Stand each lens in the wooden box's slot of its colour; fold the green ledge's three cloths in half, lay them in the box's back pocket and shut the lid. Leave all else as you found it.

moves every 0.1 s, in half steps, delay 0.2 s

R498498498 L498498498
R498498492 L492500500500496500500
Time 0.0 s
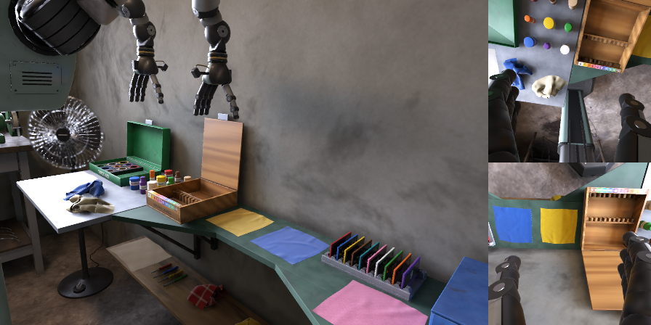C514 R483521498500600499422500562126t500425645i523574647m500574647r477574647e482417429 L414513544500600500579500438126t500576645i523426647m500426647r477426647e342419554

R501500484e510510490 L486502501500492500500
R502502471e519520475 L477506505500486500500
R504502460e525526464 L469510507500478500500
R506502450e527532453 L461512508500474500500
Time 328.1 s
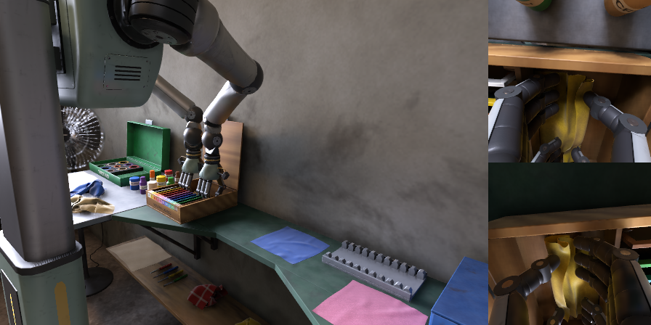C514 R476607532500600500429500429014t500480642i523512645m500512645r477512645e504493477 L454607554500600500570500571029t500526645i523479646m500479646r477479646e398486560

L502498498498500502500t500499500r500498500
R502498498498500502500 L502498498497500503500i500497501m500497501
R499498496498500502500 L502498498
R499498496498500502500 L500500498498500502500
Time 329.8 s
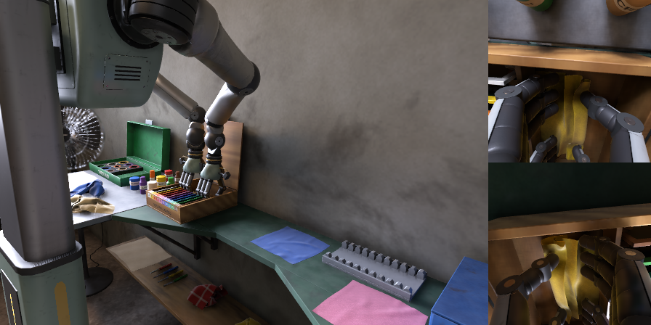C514 R476607532496600496429494429026t500477645i523521647m500521647r477521647e502494478 L454607554496600496570505571026t500523644i523479647m500479647r477479646e401486559

hold
R502494500t500503500i500497500m500497500r500497500e504506501 L502496500t500498501i500504500m500504500r500502501
R505492503t500505500i500495500m500495500r500495500 L505494503t500496501i500505500m500505500r500504501
R507494503i500495500m500495500r500495500 L505494503t500496500i500505500m500505500r500505500
R504496501t500505500i500495500m500495500r500495500 L507496503t500495500i500506500m500506500r500506500
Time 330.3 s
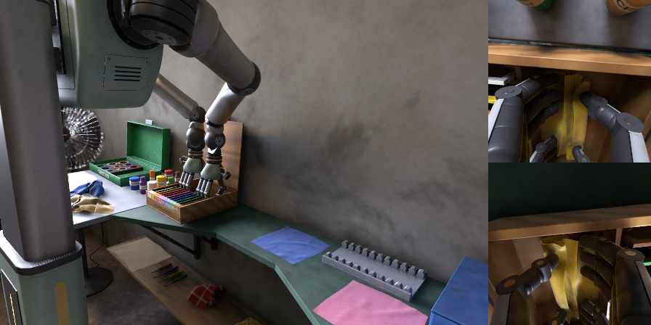C514 R476607532496600496429495429026t500477645i523521647m500521647r477521647e503495478 L454607554496600496570505571026t500523645i523479647m500479647r477479646e401486560

R504498499t500505500i500495500m500495500r500495500 L504500501t500494500i500505500m500505500r500506500
R504498499t500505500i500495500m500495500r500495500 L504498501i500506500m500506500r500506500
R504498499t500505500i500495500m500495500r500495500 Lt500495500i500506500m500506500r500506500
R504500501t500505500i500495500m500495500r500495500 L504498501t500494500i500506500m500506500r500506500
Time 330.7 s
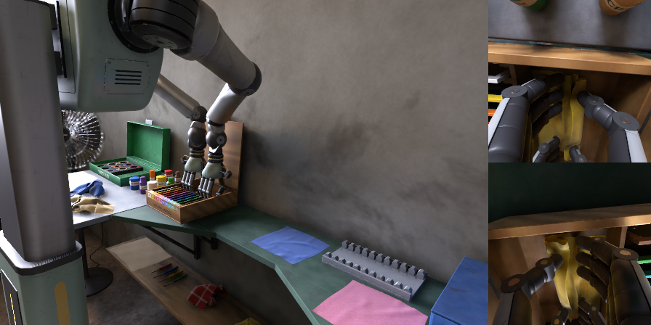C514 R477607533496600496429494429015t500483645i523515647m500515647r477515647e503495478 L456606555496600496570505571014t500518645i523486647m500486647r477485647e401486560

R504498501t500505500i500495500m500495500r500494500 L504498501t500494500i500506500m500506500r500506500
R504498499t500505500i500494500m500494500r500494500 L502498502t500495500i500506500m500506500r500506500
Rt500505500i500494500m500494500r500494500 L502498500t500494500i500506500m500506500r500506500
Rt500505500i500494500m500494500r500494500 Lt500494499i500506499m500507499r500506499
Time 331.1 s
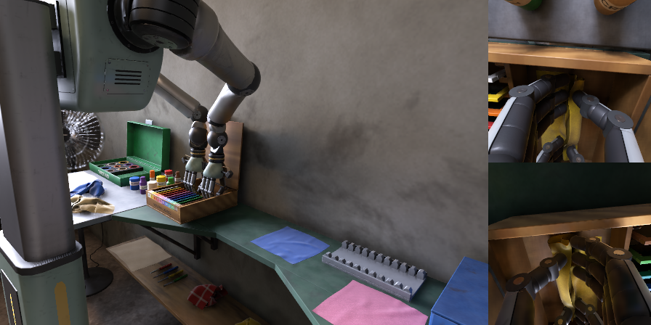C514 R478607534496600496429494429004t500488645i523509647m500509647r477509647e502495479 L456606556496600496570505571002t500512645i523492647m500492647r477491647e402487559

Rt500505500i500494500m500494500r500494500 Lt500493499r500505499
Rt500506500m500494499 Lt500495498i500502499m500505498r500502499
Rt500506499 Lt500492497i500503499m500508497r500503499
Rt500504499i500498499r500498499 Lt500488494i500504498m500510495r500504498
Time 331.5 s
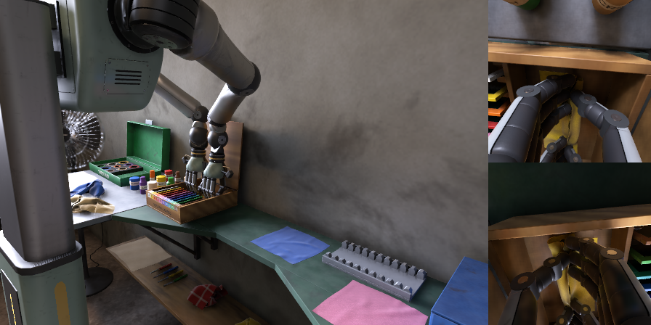C514 R478607534496600496429494429000t500492645i523503647m500505648r477503647e502495479 L457606556496600496570505571000t500510646i523498647m500493649r477498647e402487559

Rt500507496i500497498m500492496r500497498 Li500504498
Rt500510495i500495498m500490496r500495498
Ri500496498r500496498 Lm500511496
Li500501500r500502499
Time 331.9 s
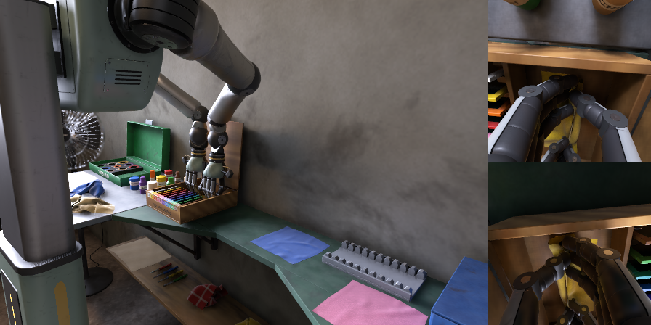C514 R478607534496600496429494429000t500493646i523500646m500506649r477500647e502495479 L457606556496600496570505571000t500508646i523502645m500492649r477501646e402487559

Rm500489495
hold
hold
Rt500509496
